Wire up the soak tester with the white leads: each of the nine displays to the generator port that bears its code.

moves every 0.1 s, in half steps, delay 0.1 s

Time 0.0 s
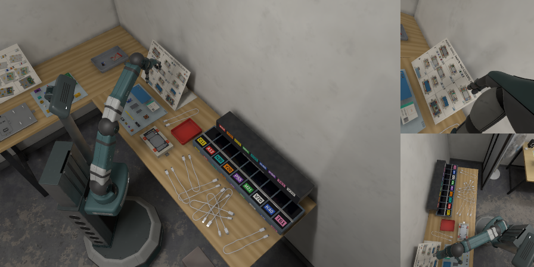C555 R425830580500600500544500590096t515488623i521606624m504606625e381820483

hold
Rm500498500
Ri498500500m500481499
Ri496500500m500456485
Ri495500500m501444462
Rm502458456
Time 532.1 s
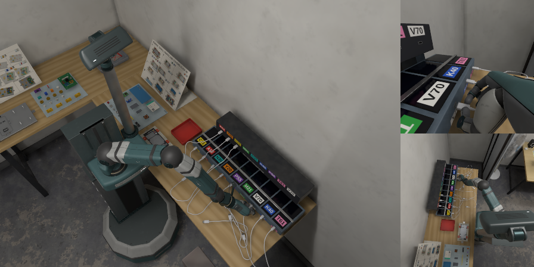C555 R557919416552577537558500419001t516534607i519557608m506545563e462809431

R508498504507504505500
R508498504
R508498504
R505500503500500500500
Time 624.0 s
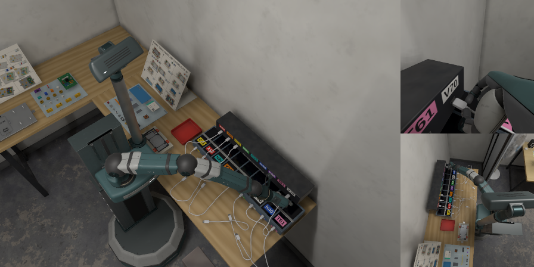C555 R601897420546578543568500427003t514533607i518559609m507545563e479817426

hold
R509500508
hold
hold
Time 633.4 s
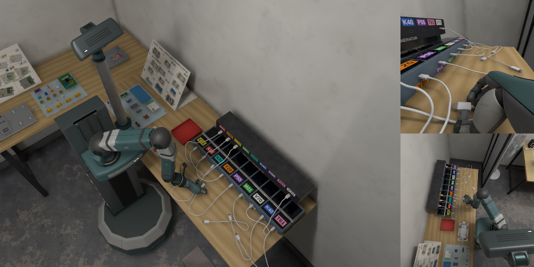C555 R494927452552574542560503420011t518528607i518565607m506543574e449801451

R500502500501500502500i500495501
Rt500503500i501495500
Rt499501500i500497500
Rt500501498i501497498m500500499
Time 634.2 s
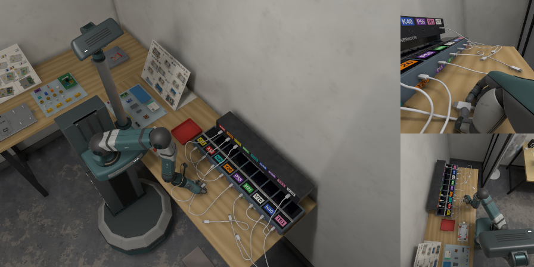C555 R494927452552574542560504420004t519532606i518559607m506543571e449801451

R496496495m500500497
R494488489500502500500t500507497i502492497m500500497
R493480485500504500500t499505498i501494498m500500497
R491480486t500504498i501495498m500500497
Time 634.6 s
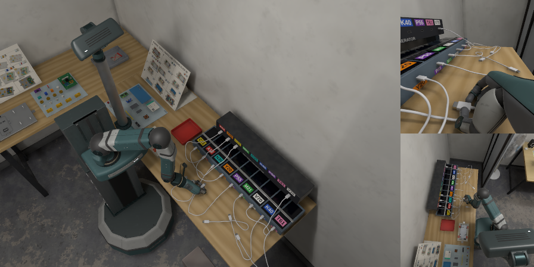C555 R493925451552574542559504420004t519532607i519559608m506544568e449800450

R494484489500502500500m500500497
Rt500504498
Rm500501498
hold
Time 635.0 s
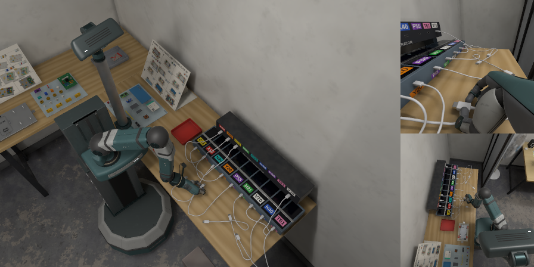C555 R493923449553574541558504419004t519532607i518559608m507544564e447796449

hold
R505490496t500506497i501493497
R511476494t500508496i502492496
R526460497499500498500
R542448501500498497500i501492496
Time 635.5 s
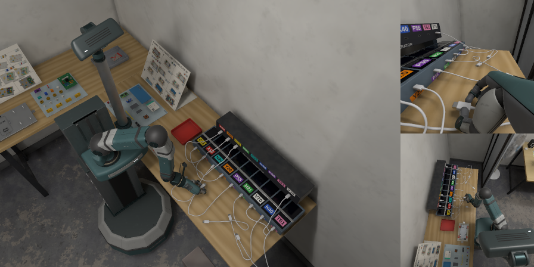C555 R494920448553574541558503419004t519532607i519559608m506545564e446794449

R560442513500494497500m500501499
R572440521499492498500
R577440530497490497500
R576442533497490497500
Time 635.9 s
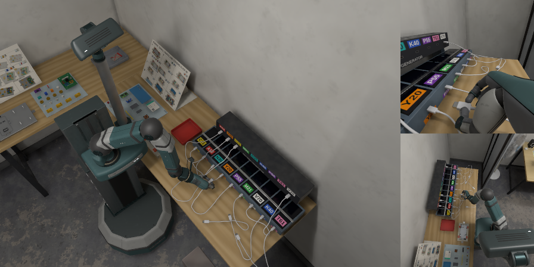C555 R507908451552574543561502421005t518532607i518559608m506545563e441786453

R572446534499490498500t500509496i502491496
R565452532500492497500
R549462525500494497500t500508496i501492496
R530476517i501491495
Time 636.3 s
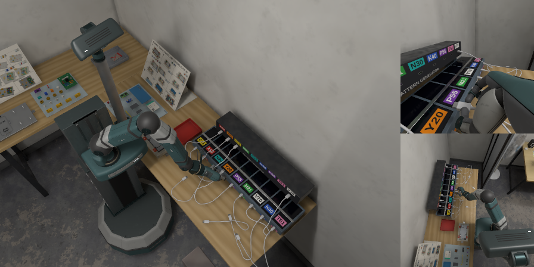C555 R521897458551573545566500425005t518532607i519559609m506546563e438781457

R515488509500498500500i501492496
hold
hold
hold
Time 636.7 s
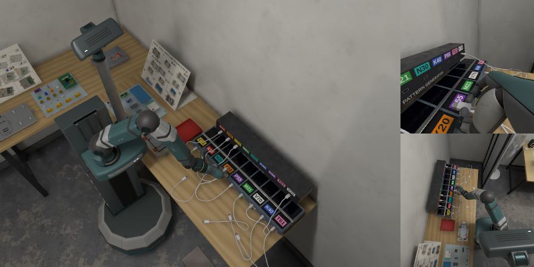C555 R524895460550573546567500426005t518532607i518559609m506546563e438780459

hold
B505500500
B511500500
B513500500
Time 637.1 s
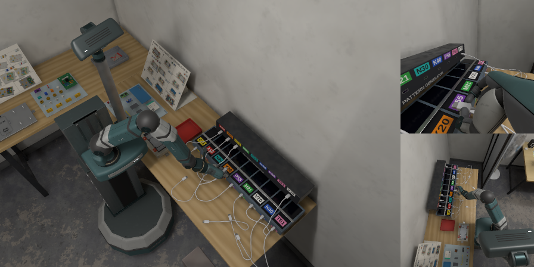C555 R524895459550573546567500426005t518532607i518559609m506546563e438780458

hold
hold
hold
hold
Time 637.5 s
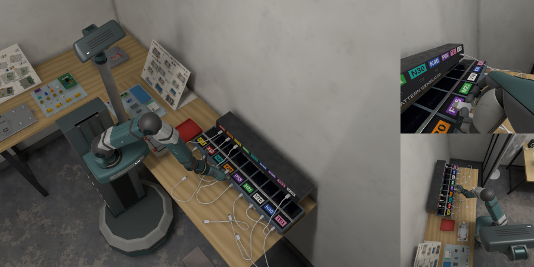C555 R526895457550573546567500426005t518532607i518559609m506546563e440780456

hold
hold
R498498501
hold
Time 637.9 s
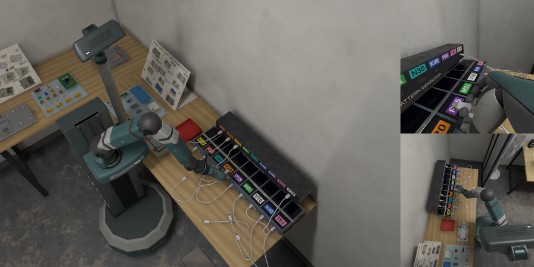C555 R526895457550573546567500426005t518532607i518559609m506546563e440780456

hold
hold
hold
R515500496
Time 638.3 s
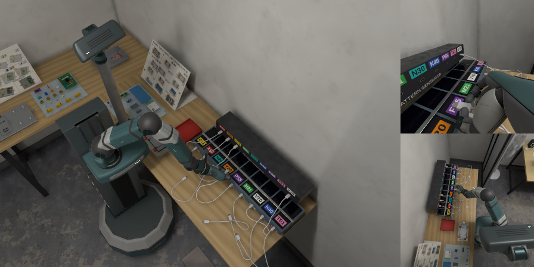C555 R526895457550573546567500426005t518532607i518559609m506546563e440780456

R534500491
R563500485502502499500
R585500477502504499500
R601500472502504499500i502491495
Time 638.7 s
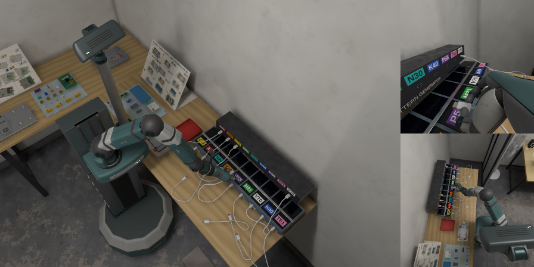C555 R535895455551573546567500425005t518532607i518559609m506546563e442782455

R607500467502504499500t501510495i502490494
R607500464500504497500t501512494i502488493
R608498461500504497500t501514493i502487492
R605500461502504499500t501515491i503486491
